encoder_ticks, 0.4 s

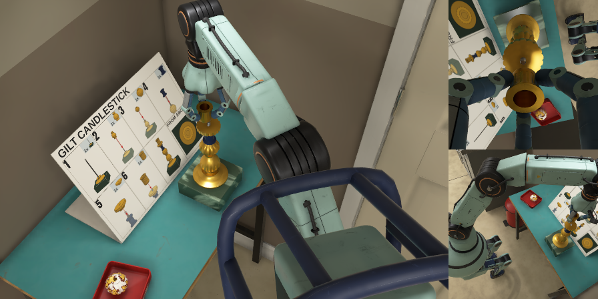R joints 37 18 59 7 94 -166, 432 -289 302, 0 1 -100, -64 77 1, 29, tips 0 -21 146, 20 12 146, -20 12 147. Torso joints 139. Base. Camera 1 430 1144, 30 -57 -76, -89 -47 0
2470,2255,2721,2131,3113,164,29,0,-21,146,20,12,146,-20,12,147,139,0,0,2048

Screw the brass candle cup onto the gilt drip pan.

2483,2258,2747,2130,3086,152,14,0,-9,142,5,4,139,-4,2,139,139,0,0,2048
